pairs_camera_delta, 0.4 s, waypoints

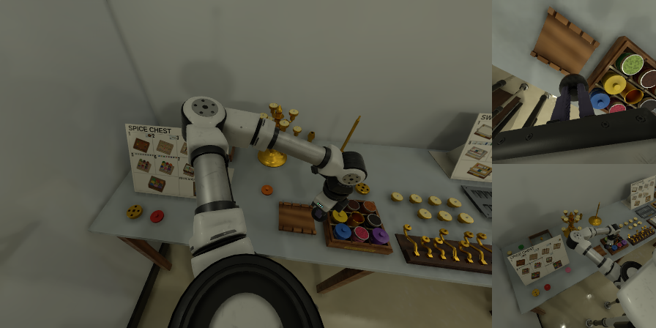R 251 161 608, 0 67 74, 79 -45 41, 14. Base. Head 0 48. Camera 696, 0 -67 -74

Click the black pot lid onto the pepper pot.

position x=+152 y=-3 z=+6 rotation rx=+0.4 ry=+0.0 rz=+0.0 grip=-14 | head pan=+0.1 tilt=+0.1
